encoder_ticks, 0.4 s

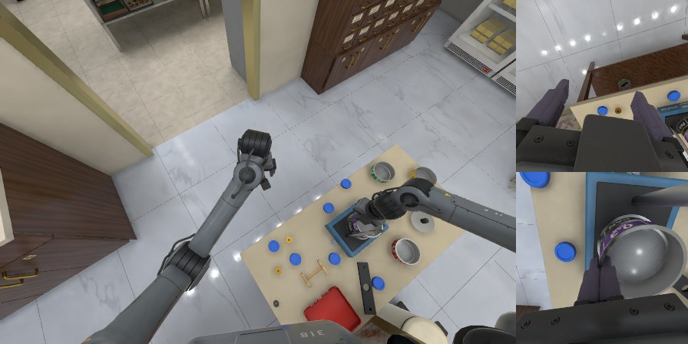R joints 38 77 -80 110 -54 -23 -18, 292 -414 120, 0 0 -100, -74 -68 0, 5. L joints 23 -8 -40 91 21 -115 20, 462 -28 261, 0 0 -100, 0 -100 0, 94. Torso joints 545. Base. Camera 216 -6 912, 36 -4 -93, -11 -99 0
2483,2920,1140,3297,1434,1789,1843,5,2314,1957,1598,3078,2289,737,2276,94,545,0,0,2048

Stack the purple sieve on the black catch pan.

2475,2907,1136,3278,1447,1786,1833,0,2314,1956,1598,3078,2289,737,2276,94,545,0,0,2048
